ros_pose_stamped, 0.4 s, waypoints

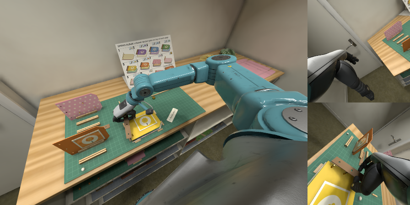R 462 -121 70, 11 -8 -99, 36 93 -4, 10, tips 18 29 107, 18 63 108, 6 44 64. L 361 417 363, 0 0 -100, -100 0 0, 96, tips 15 12 123, 21 -106 124, 4 -106 125. Base. Head -37 47. Camera 139 -48 522, 54 -41 -73, -60 -80 0
right_pose: {position: {x: 0.4624, y: -0.1214, z: 0.0695}, orientation: {x: 0.182, y: 0.981, z: -0.029, w: 0.060}}
right_gripper: {position: 0.0096}
right_thumb: {thumb_x: 0.0181, thumb_y: 0.0289, thumb_z: 0.1070}
right_index: {index_x: 0.0179, index_y: 0.0632, index_z: 0.1082}
right_middle: {middle_x: 0.0063, middle_y: 0.0437, middle_z: 0.0643}
left_pose: {position: {x: 0.3606, y: 0.4168, z: 0.3629}, orientation: {x: 0.707, y: -0.707, z: 0.000, w: 0.000}}
left_gripper: {position: 0.0960}
left_thumb: {thumb_x: 0.0151, thumb_y: 0.0120, thumb_z: 0.1231}
left_index: {index_x: 0.0212, index_y: -0.1057, index_z: 0.1242}
left_middle: {middle_x: 0.0041, middle_y: -0.1062, middle_z: 0.1253}
base: {forward: 0.0000, left: 0.0000, turn_left: 0.000}
head: {pan: -0.644, tilt: 0.821}

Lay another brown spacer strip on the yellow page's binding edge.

right_pose: {position: {x: 0.4598, y: -0.1213, z: 0.0531}, orientation: {x: 0.072, y: 0.997, z: 0.001, w: -0.018}}
right_gripper: {position: 0.0000}
right_thumb: {thumb_x: 0.0180, thumb_y: 0.0336, thumb_z: 0.1047}
right_index: {index_x: 0.0189, index_y: 0.0573, index_z: 0.1057}
right_middle: {middle_x: 0.0063, middle_y: 0.0447, middle_z: 0.0623}
left_pose: {position: {x: 0.3607, y: 0.4169, z: 0.3628}, orientation: {x: 0.707, y: -0.707, z: 0.000, w: 0.000}}
base: {forward: 0.0001, left: 0.0001, turn_left: 0.000}
